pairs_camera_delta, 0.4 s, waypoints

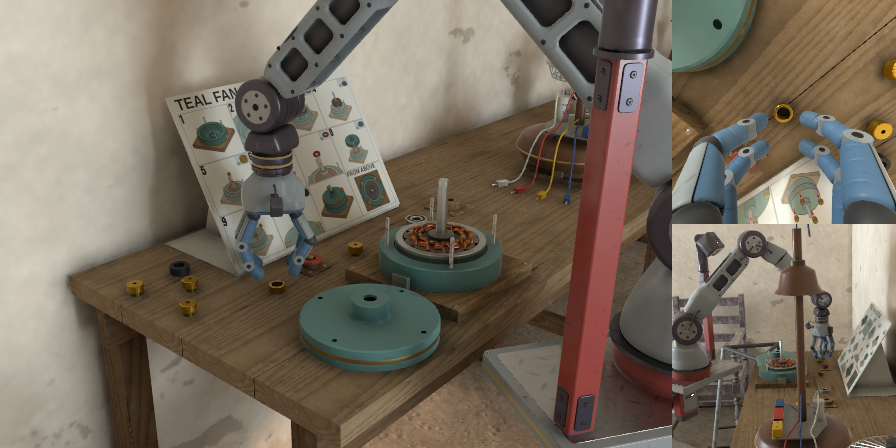R -93 61 1160, 0 93 38, -99 6 -15, 35, tips 18 -25 146, 18 26 146, -18 25 147, -18 -25 147. Base. Camera 530, 0 -93 -38

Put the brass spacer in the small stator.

position x=+0 y=+20 z=+8 grip=-1 thumb thumb_x=+0 thumb_y=+0 thumb_z=+0 index index_x=+0 index_y=+1 index_z=+0 middle middle_x=+0 middle_y=+0 middle_z=+0 ring ring_x=+0 ring_y=+0 ring_z=+0
